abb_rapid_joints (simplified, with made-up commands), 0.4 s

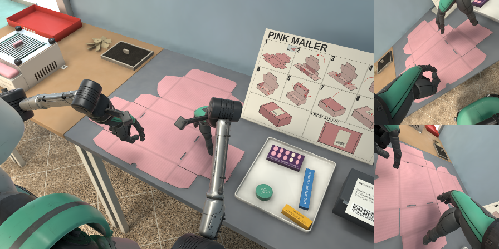R joints 47 28 -15 99 56 -92 -23, 564 -178 83, -1 -1 -100, 65 76 -1, 96, tips 15 -12 123, 21 106 124, 4 106 125, -13 107 122, -28 104 102. L joints 72 23 -63 119 50 -110 77, 410 -7 98, -27 -1 -96, -96 1 27, 0, tips 32 -78 94, 29 -110 121, 5 -40 64, -10 -37 58, -22 -38 54. Torso joints 194. Base. Camera 30 -494 783, 57 40 -72, 53 -85 -5
T_ROB_R: MoveAbsJ [46.5,28.2,-15.3,98.7,55.9,-91.5,-22.8], v10, fine, tool0;
T_ROB_R: g_MoveTo 96.0;
T_ROB_R: Set_thumb [14.9,-12.1,123.1];
T_ROB_R: Set_index [21.1,105.6,124.2];
T_ROB_R: Set_middle [4.0,106.3,125.3];
T_ROB_R: Set_ring [-12.5,106.7,121.6];
T_ROB_R: Set_little [-28.1,104.4,102.2];
T_ROB_L: MoveAbsJ [72.0,23.1,-63.1,119.4,50.0,-110.5,77.3], v10, fine, tool0;
T_ROB_L: g_MoveTo 0.0;
T_ROB_L: Set_thumb [32.4,-77.9,94.2];
T_ROB_L: Set_index [28.7,-110.1,121.1];
T_ROB_L: Set_middle [5.3,-40.0,63.9];
T_ROB_L: Set_ring [-9.6,-37.3,58.5];
T_ROB_L: Set_little [-22.2,-37.6,54.3];
Set_torso [194.2];
Set_base [0.0,0.0,0.0];

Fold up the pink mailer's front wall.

T_ROB_R: MoveAbsJ [62.5,15.5,-25.6,72.6,60.9,-90.6,-45.0], v300, fine, tool0;
T_ROB_R: Set_thumb [14.9,-12.0,123.1];
T_ROB_L: MoveAbsJ [79.5,18.5,-77.9,119.1,59.1,-106.0,97.8], v300, fine, tool0;
T_ROB_L: Set_thumb [32.3,-77.9,94.2];
T_ROB_L: Set_ring [-9.6,-37.3,58.4];
T_ROB_L: Set_little [-21.3,-37.0,54.7];
Set_base [0.0,0.1,0.0];
